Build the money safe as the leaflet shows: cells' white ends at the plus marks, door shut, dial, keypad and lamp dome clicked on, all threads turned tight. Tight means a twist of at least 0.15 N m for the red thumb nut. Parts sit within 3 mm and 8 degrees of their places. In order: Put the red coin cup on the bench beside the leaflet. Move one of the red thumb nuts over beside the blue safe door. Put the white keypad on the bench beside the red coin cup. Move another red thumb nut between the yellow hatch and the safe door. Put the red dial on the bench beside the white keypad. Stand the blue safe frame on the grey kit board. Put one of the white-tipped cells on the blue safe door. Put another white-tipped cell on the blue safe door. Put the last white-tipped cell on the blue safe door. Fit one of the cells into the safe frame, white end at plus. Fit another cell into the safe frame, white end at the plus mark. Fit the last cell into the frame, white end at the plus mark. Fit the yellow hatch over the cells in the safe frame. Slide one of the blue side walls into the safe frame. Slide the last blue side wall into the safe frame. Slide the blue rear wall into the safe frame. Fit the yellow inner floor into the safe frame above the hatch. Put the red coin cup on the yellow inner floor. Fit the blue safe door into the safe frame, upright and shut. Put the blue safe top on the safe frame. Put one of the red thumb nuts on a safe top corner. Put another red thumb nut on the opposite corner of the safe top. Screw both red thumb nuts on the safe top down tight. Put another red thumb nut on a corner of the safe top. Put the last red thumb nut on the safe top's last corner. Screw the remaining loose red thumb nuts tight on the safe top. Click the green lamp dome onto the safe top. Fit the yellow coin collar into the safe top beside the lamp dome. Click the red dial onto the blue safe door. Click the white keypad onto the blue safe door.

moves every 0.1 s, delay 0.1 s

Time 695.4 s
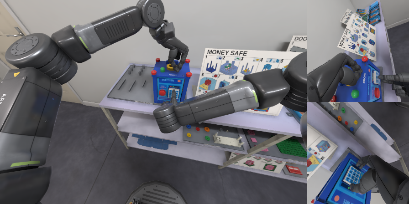C547 R522591342520500598502600500059t515511624i524585626m506584625r490540565l479539559e576531290 L524560356502600500406502467000t516454619i524450625m506454623r490457557l478459551e433528314 E512538

Rt500498500m500500499 Lt498511503r500500499l501500500
Lr500501502l501501502
Lt500495499i499504499m500503499r500502504l501501504
Rt500501500m500500501 Lt503478491i497513494m500512493l501501503
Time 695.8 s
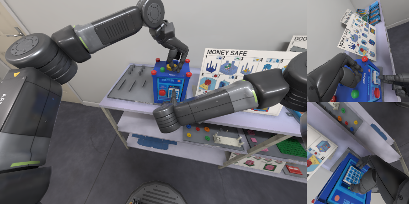C547 R522591342520500598502600500060t515510624i524584626m506584625r490541566l478539560e576531290 L524560356502600500406502467000t514464621i525448626m505450626r490457556l478458551e433528314 E512538

L500502499t505466482i494519490m498517488r500500501l500500501
Rt501513499i500494500m500494500r500500499l501500499 L499507499t504474487i495513493m499513491r500499498l500499498
Rt500502500i500498500m500497500r500500501l501500500 L499511499t502485493i497506497m499508495
R500499500t500503500i500495500m500495500r500500501 L499512499t500493497i499504499m498504498r500499498l500499498
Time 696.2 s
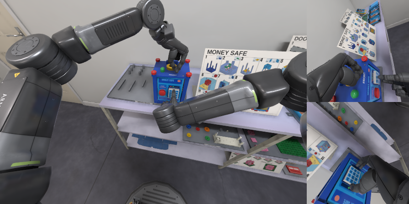C547 R522591342520500598502600500056t515513624i524583626m506583625r490541565l478539559e576531290 L524561356502600500406502467000t515455619i523453624m506454623r490458558l478459553e432529314 E512538

Rt499501500i500495500m500495500 L500511499t499501499i501501500m497500500r500499498l500499498
R501499500 L500512499t497509502i501496502m497496502r500499498
Rt500505499r500500499 L501514499499500501500r500500499l501500500
Rt501516497i499492498m500492498r500500497l500500498 Lt499507502i502494502r500501502l501501502
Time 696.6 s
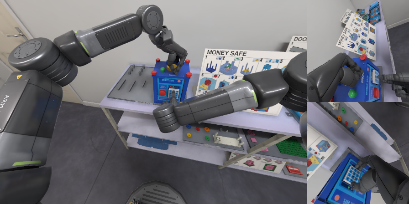C546 R522591343520499598502600500045t515517624i524577626m506576625r490541566l479539560e576531291 L524563356503600501406503466000t514458620i524454624m504453624r490457555l478457550e431530315 E512538

Rt500503500i500496500m500496500r500499500l500499500 Lr500501503l501502503
R501499501t501509499i500493499m500494499r500500499l500500499 Lt500502500m500497502r500501504l500502503
Rt502520495i499488498m499489497r500501498l500501498 L499513499t502485494i500501499m500504498l500501503
Rt500498501i500498500m500499500r500500501l500500501 Lt505470486i497509495m499511493l500500501
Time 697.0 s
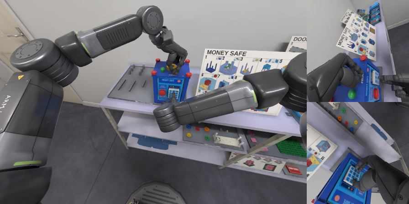C546 R522591343520500598502600500031t515525623i523571625m506571625r490540565l479539559e576532291 L524563356503600500406503466000t513465621i523455624m504453624r490458558l479459553e432531315 E512538

R500499500t499496502i500501501m500501501l500500501 Lt506466483i496512493m499514491r499500498l500499499
Ri501503501m501502502l500500502 Lt504477489i498506497m498509495l501499498
Rt500504500i500498500m500498500r500501500 Lt502486493i499501499m497505498r500499497l500499498
R500499500t500499500i500499500m500499500r500501500 Lt501495497i500498501m497501500r500499497l500499498
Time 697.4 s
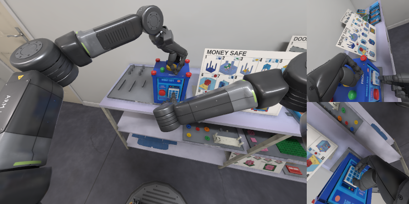C546 R522591343520500598502600500025t515528624i523567625m506568625r490540566l478539559e576532291 L524563356503600500406503466000t515457620i523456623m507454623r490458558l478459553e432531315 E512538

Rt500507498i500497499m500497499r500500499l501500499 Lt500504500i501494502m497497502l500499498
Rt499500501i500499501m500498501r500500501l501500500 Lt501508502i502492503m500495503r500499498l500499498
Rt500502500i500500501m500500501r500499500 Lr500500501l501501501
R501499501t501514496i499494498m500494498r500500498l500500499 Lt501505501r500501503l501501503
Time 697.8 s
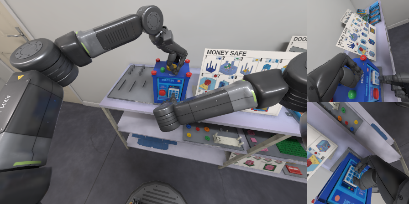C546 R522591344520500598502600500017t515532623i523565625m506565624r490540566l479539559e576532291 L524563356503600500406503466000t513461620i523456624m504453623r490457555l478458550e432531315 E512538

Rt500502499i500498499m500498499r499500500l500499500 Lm500497502r500501504l501502503
Rt501510497i500494498m500494498r500501498l500500498 Lt502486494i500501499m500504497r500501503l500501503
Rt499493503i501502502m500501502r500500501l500500501 Lt504471486i498508495m499511493r500500501l500500501
Ri501499502m500499502r500500501 Lt505467482i497511493m499514490r500500499l500499499
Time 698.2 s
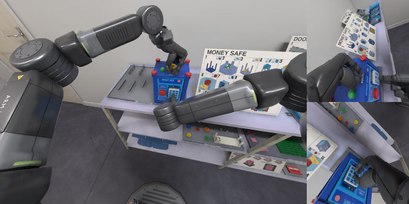C546 R522591344520500598502600500008t515538622i523561624m506561624r490540565l479539559e576532291 L524563356503600500406503466000t514463620i523455624m504453624r490458559l478460553e432531315 E512538

Rt500501500i500499500m500499500r500500501l500500501 Lt504479490i497505497m498509494r500499497
Rt502518493i498490496m499490496r500500497l500500498 Lt501488495i499501500m497505498l500499498
R500499500t500501500i500498500m500499500r500500501l501500500 Lt501496498i503499501m497501500r500499497l500499498
R500499501t501507498i499495499m500496499r500500499l500500499 Lt499504501i502494503m498497502l500499498
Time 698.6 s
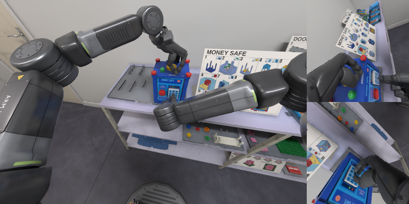C546 R522591344520499598502600500002t516541622i523558624m506558624r490540565l479539559e576532291 L524563356503600500406503466000t515457619i524455623m507454623r490458557l478458552e432531315 E512538

Rt501506498i499495499m500497499r500500497l501500497 Lt499509502i503492503m500495503r500499498l500499498
Rt500495502i500501501m500501501r500500501l500500501 Lr500500501l501501501
Rt501507498i500496499m500496499r500500501l500500501 Lm500496502r500501503l501502503
Rt499494503i501501501m500501502r500500503l500500503 Lm500497502r500501504
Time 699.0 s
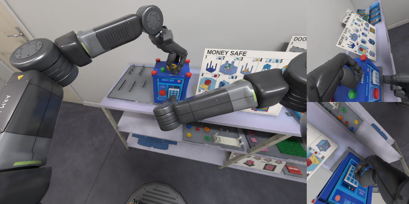C546 R522591344520500598502600500000t516543622i523556625m506555624r490540564l479539558e576532291 L524563356503600500406503466000t513465620i524455623m505452624r490457556l478458551e432531315 E512538

Rt499498503i501498501m500498502 Lt502485495i500501500m500504497r500501503l501501503
R501499500t499498503i501498501m500498502 Lt505470487i498508496m499511493l500500501
Rt500502500i500495500m500496500 Lt506467483i497511494m499514490r500500499l500499499
R501499501t501508497i499496498m500496498 Lt504479490i498504498m499510494r499499497l500499498
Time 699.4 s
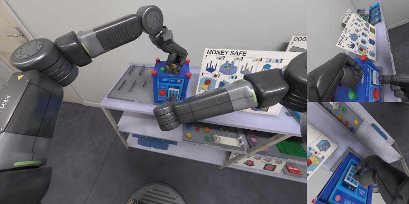C546 R522591344520500598502600500000t515541625i524554626m506554626r490540566l479539560e576532291 L524563356503600500406503466000t514458619i524457623m505453623r490458559l479460554e432531315 E512538

R501499503t502522490i497490495m499490494r500500498l500500498 Lt502488494i499501500m497506497l500499498
R501500507t503524489i497489495m499489494r500500497l501500497 Lt502496498i503499501m498502500r500499498l500499498
R502500509t502514495i499494498m500494497r500500497 Lt500505501i502493503m499498502r500499498l500499498
R502499508t501504499i500498500m500498500r500500497l501501497 Lt500509502i503491503m501495503r500499498
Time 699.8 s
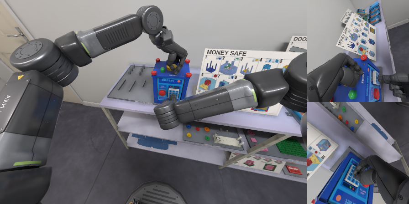C546 R523591345520500598502600500000t515546623i523551624m506550624r490540564l479539558e577532291 L524563356503600500406503466000t513457618i523456623m503453623r490457557l478458552e432531315 E512538

R503499510t502519491i498491496m499492495r500500497 Lr500500501l501501501
R503499511t504533481i496485492m498484490r500500497l500500498 Lr500501503l501502502
R503499511t505537477i495482491m499482489r500500497l500500498 Lt501502502i503494503m501497502l501502503
R502499509m499484490l500500498 Lt503484496i500502500m500505498r500501503l500501503
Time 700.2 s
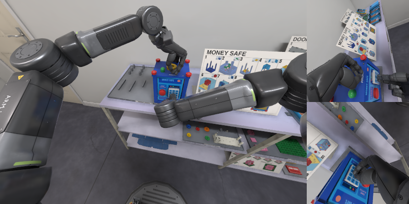C546 R523591347520500598502600500000t514546623i523550624m505549624r490540561l479540555e577532291 L524563357503600501406503466000t513465620i523454623m505452624r490457557l478459552e432531316 E512538

R500499502r500501497l500501498 Lt505470487i498509496m499512493r500501501l500500501
R500499495l500501498 L500512499t505466482i497511494m499515490r500500499l500499499
R499499491t506534479 L500508499t504477488i497505497m499510493r500499497l501499498
R499499489i496481490r499501499l500501499 L499504499t502487493i499501499m498505497l500499498
